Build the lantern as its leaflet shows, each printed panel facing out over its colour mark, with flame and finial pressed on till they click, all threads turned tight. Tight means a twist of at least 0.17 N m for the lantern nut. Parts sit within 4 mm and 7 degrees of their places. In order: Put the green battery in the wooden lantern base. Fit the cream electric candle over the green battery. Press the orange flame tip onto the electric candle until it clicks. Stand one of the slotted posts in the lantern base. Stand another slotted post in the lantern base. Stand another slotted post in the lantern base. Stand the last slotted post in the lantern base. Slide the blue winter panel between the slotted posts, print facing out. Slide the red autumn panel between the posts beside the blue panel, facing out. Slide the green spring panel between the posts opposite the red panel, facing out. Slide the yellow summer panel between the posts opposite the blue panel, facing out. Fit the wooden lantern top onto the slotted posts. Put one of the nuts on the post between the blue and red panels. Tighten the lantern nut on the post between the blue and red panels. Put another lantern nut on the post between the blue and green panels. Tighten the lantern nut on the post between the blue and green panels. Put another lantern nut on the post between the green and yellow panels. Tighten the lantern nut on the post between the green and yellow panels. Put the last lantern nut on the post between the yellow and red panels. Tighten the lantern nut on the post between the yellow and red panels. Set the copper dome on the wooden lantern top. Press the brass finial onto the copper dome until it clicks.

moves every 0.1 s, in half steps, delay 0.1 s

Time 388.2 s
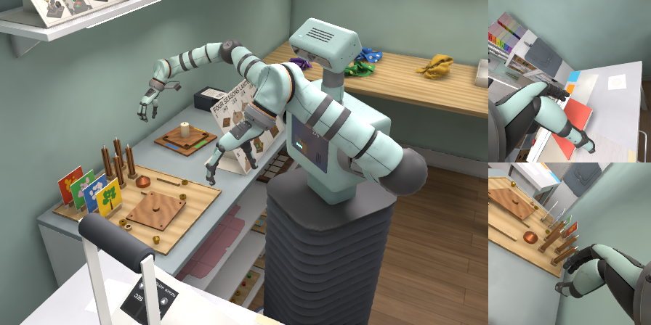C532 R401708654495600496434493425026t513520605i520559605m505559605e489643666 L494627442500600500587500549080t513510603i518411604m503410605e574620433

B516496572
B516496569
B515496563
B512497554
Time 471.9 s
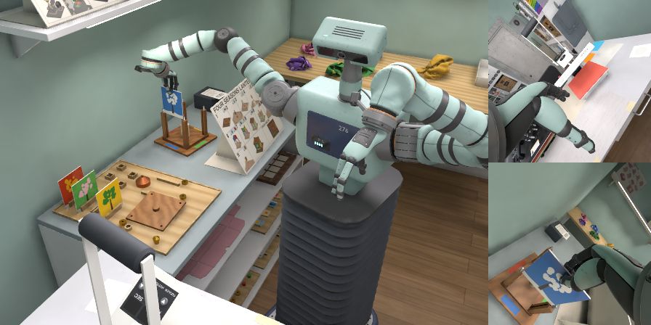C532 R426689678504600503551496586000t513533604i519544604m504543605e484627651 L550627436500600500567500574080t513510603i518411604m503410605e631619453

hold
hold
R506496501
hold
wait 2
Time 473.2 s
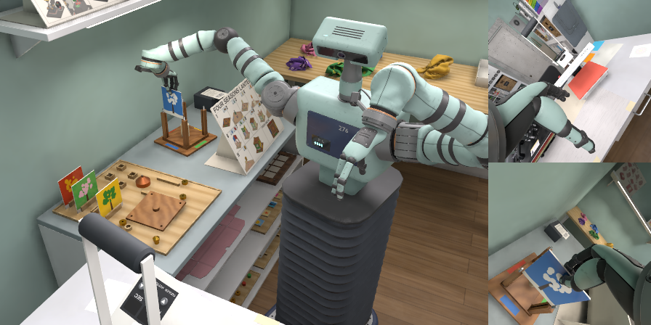C532 R426689679504600503552496586000t512533604i519544604m504543605e484627650 L550627436500600500567500574080t513510603i518411604m503410605e631619453

R502498499
R502500499500498500500
R503502500
R503502500
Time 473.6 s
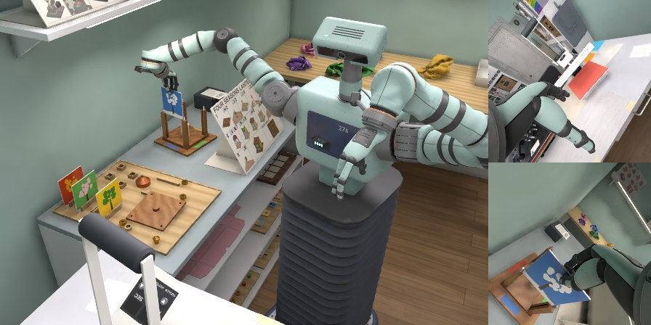C532 R426690679504600503551496586000t512533604i519544604m504543605e484627650 L550627436500600500567500574080t513510603i518411604m503410605e631619453

R503502500
hold
hold
hold
R504508499
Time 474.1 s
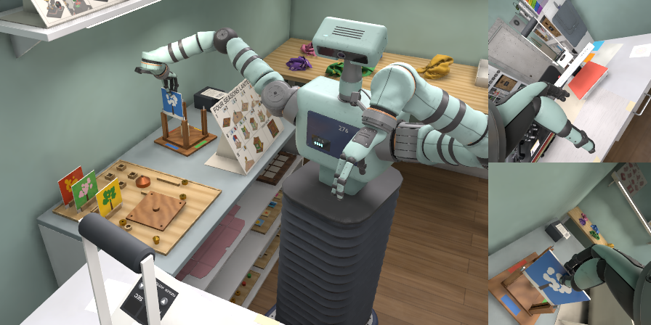C532 R426691679504600503551496586000t512533604i519544604m504543605e484627650 L550627436500600500567500574080t513510603i518411604m503410605e631619453

R504524499
R503536500
R503542500
R503544500
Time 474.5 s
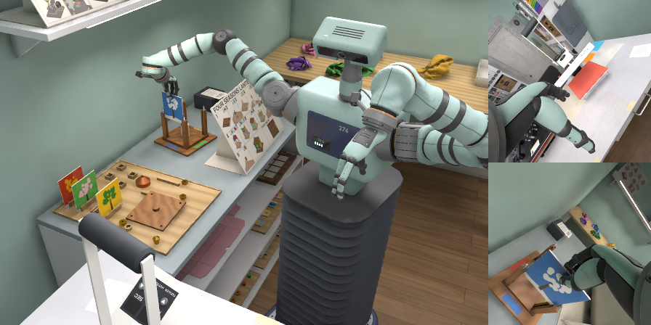C532 R426696679504600503551495586000t512533604i519544604m504543605e482629650 L550627436500600500567500574080t513510603i518411604m503410605e631619453

R503546500
R504546499
R504544499
R503542500
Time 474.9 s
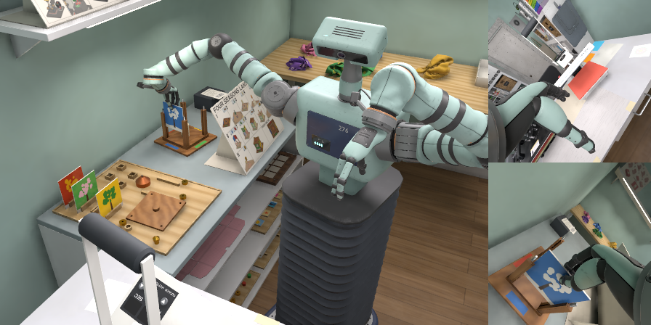C532 R426706679504600503551495586000t512533604i519544604m504543605e479632649 L550627436500600500567500574080t513510603i518411604m503410605e631619453

R503538500
R503532500
R503524500
R503518500
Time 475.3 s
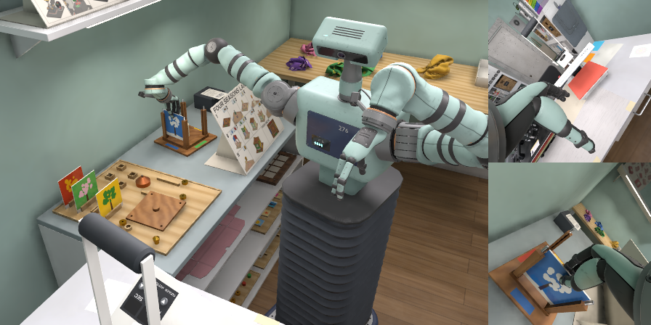C532 R426717679504600503551496586000t512533604i519544604m504543605e476636647 L550627436500600500567500574080t513510603i518411604m503410605e631619453

R504510499
hold
R503498500
hold
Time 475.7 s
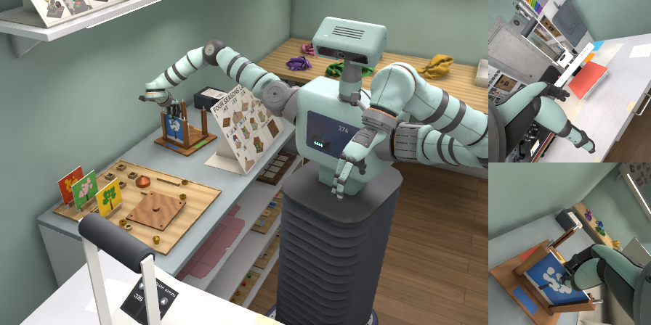C532 R426720679504600503551496586000t512533604i519544604m504543605e475637647 L550627436500600500567500574080t513510603i518411604m503410605e631619453

hold
Rt500510497i499496499m500494497
Rt500503499i500499500m500498499
Rt500499500i500501500m500501500
Rt500499500i500501500m500501500
Rt500498500i500502500m500502500
Rt500498500i500503500m500503500
Rt500495500i500505500m500507500
Rt500497500m501507500
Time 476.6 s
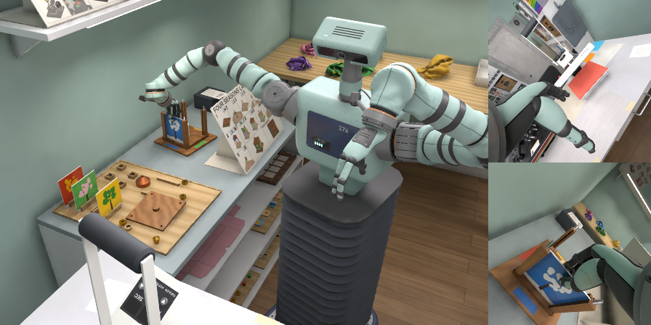C532 R426720679504600503551496586003t512530605i519547605m504545605e475637647 L550627436500600500567500574080t513510603i518411604m503410605e631619453

Rt501498500
Ri500502500
Rm501501500
hold
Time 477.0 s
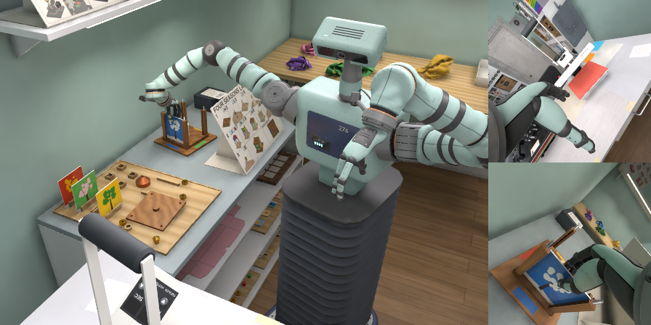C532 R426720679504600503551496586012t512527605i519551605m505552605e475637647 L550627436500600500567500574080t513510603i518411604m503410605e631619453

hold
R503462500t500498500i501502500m500502500
R501428494498504501500
R497420471490522510500
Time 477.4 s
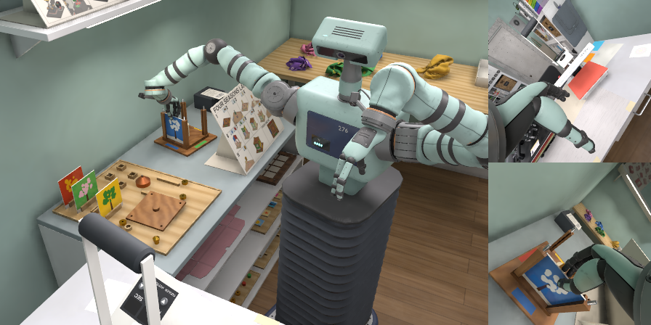C532 R426715679504600503551496586014t513526605i520552605m505553605e476636647 L549627436500600500567500574080t513510603i518411604m503410605e631619453

R488428445481540515500
R483444427479552519500
R480462419480560521500
R480474419482562523500
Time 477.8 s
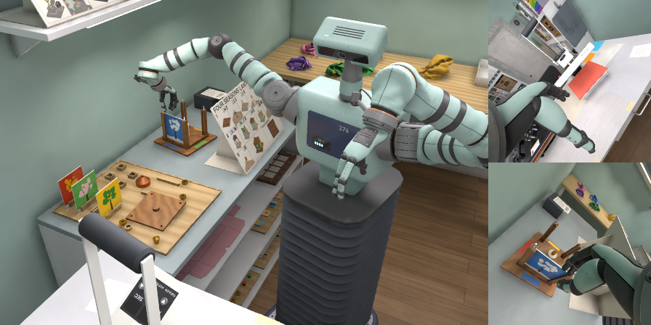C532 R422702665490599492575513565016t513525605i520554605m505554605e479632648 L550627436500600500567500574080t513510603i518411604m503410605e631619453

R482480418486564522500e499506503
R485482418490564521500e501506504
R485484418493564522500
R485486423495562521500
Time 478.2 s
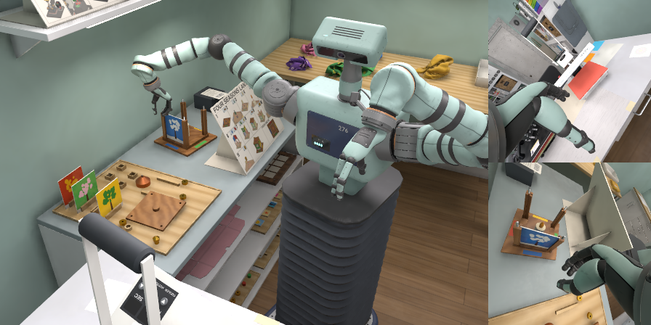C532 R417698648469595493592532523016t513525605i520554605m505554605e479632649 L550627436500600500567500574080t513510603i518411604m503410605e631619453

R487490429497556517500
R494494456497534509500
R499496484
hold
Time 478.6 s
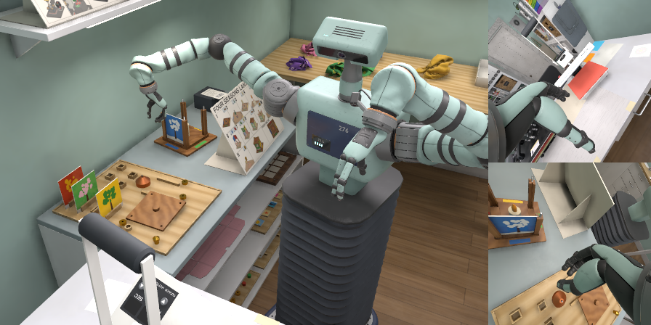C532 R414697636459591504591541493016t513525605i520554605m505554605e479632649 L550627436500600500567500574080t513510603i518411604m503410605e631619453

hold
B500499502
B504492510
B512480526
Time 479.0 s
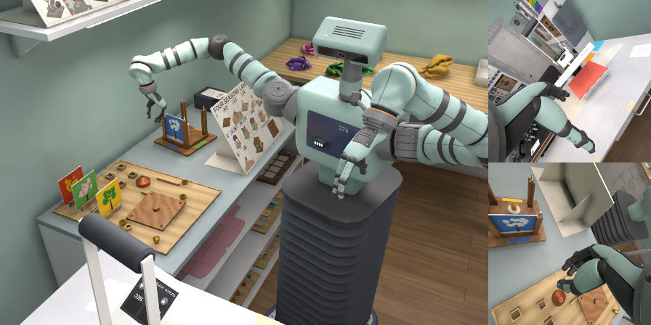C532 R413696635459591503591541492016t513525605i520554605m505554605e478632648 L550627436500600500566500575080t513510603i518411604m503410605e631619454

B520468542
B525460553
B528456557
B527458555
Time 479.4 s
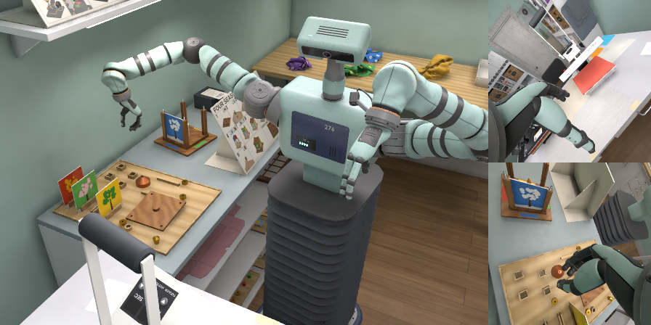C532 R388697615459591497591541505016t513525605i520554605m505554605e455633638 L551627436500600500556500583080t513510603i518411604m503410605e628619463

B522465546
B514476531
B506489514
hold
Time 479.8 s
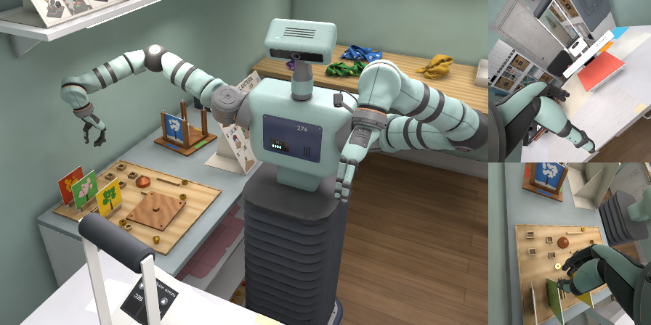C532 R366698593460592493590540516016t513525605i520554605m505554605e429632624 L549627435501600500546500589080t513510603i518411604m503410605e626620473

hold
hold
hold
hold
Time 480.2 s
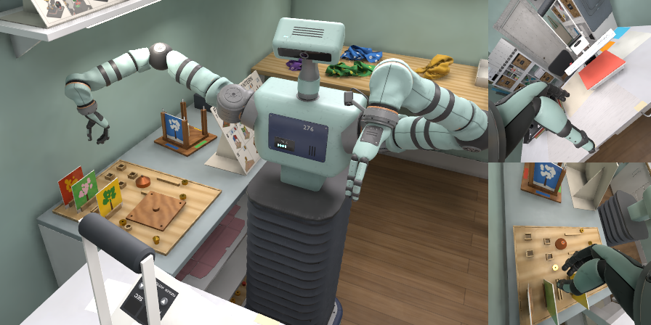C532 R369696594459591492590541516016t513525605i520554605m505554605e428632623 L553627436499600500545500589080t513510603i518411604m503410605e625619473

hold
hold
hold
hold
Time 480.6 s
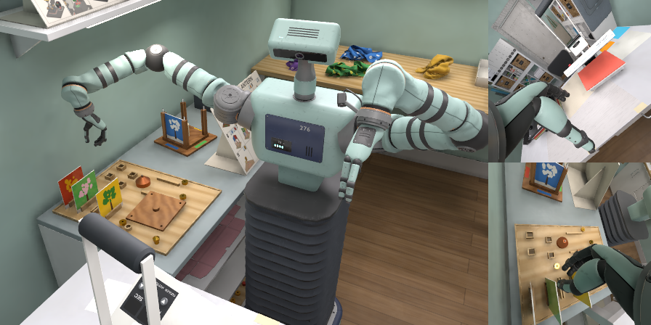C532 R368697594460591493590541516016t513525605i520554605m505554605e428632623 L551627435500600500545500589080t513510603i518411604m503410605e625619473

R486514484501520502500
R462534465501540502500
R441546455499550504500
R431548457501556508500
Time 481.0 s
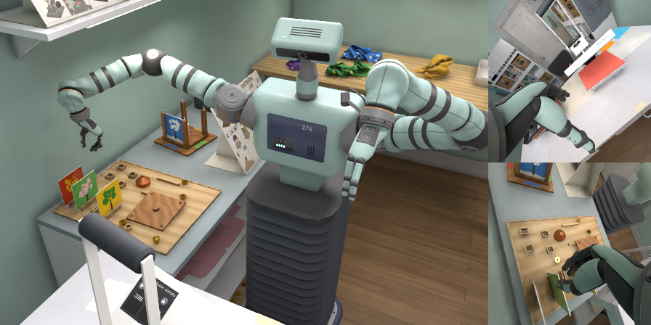C532 R363702590458591501591542498016t513525605i520554605m505554605e424635618 L552627435500600500545500589080t513510603i518411604m503410605e625619473

R433540462503554508500
R442532470503548508500
R465530479501534508500
R485530488500518506500
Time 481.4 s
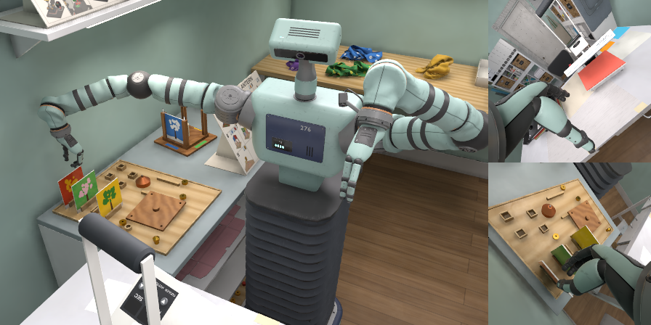C532 R348711582458589518582545466016t513525605i520554605m505554605e415647600 L551627435500600500545500589080t513510603i518411604m503410605e625619473

R495518498501508504500
hold
hold
hold
R501514497498500501500
